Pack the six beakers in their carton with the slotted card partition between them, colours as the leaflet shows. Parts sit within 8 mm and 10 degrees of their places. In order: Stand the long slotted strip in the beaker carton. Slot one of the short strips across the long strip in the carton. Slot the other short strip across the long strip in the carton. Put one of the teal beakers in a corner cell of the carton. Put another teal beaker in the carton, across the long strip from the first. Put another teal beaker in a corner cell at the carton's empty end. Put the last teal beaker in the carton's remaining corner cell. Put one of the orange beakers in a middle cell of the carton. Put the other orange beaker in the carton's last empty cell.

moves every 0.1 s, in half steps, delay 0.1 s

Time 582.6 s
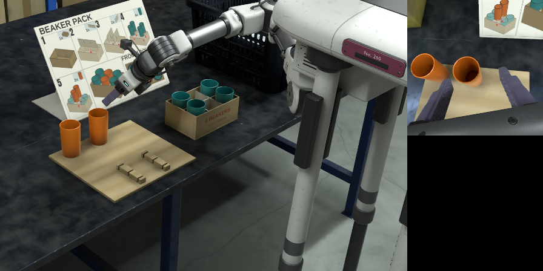C531 R453729666441576526540500592069e563673702

R476528489
R490516494
R498506498500500500500
hold
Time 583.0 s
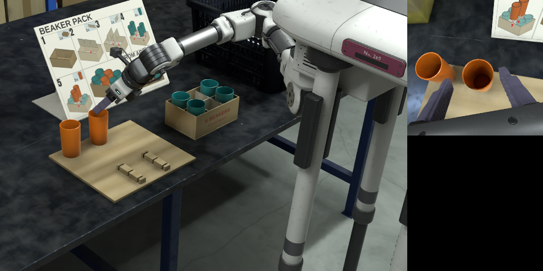C531 R448734664439576523535500594069e558677701

hold
R492510504500500500496
R484522508
R482532510500500500496
R484536510
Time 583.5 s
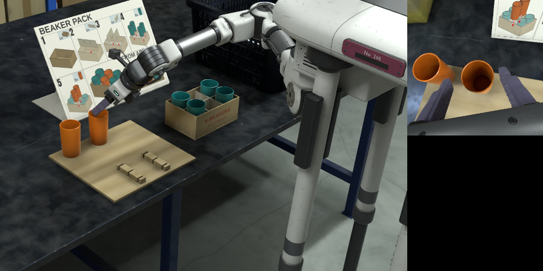C531 R447736665439576523535500594069e556679701

R488532506500500500496
R490522504
R496512502500500500496
hold
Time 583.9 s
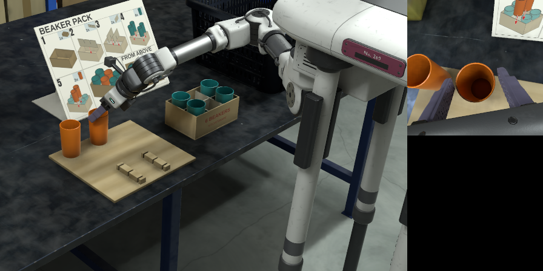C531 R444743667439576523535500594065e554683701

R500500500500500500496
hold
R500500500500500500496
hold
R500500500500500500496
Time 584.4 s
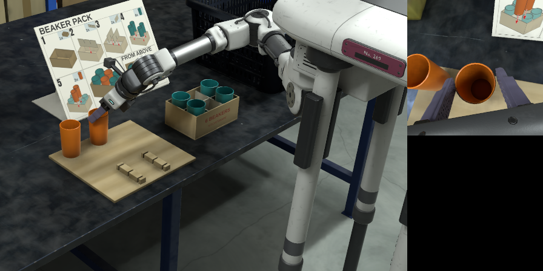C531 R443743667439576523535500594060e554684701

hold
R500500500500500500496
hold
hold
R500500500500500500496
R500500500500500500505
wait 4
R500478500
R502452502e504466498
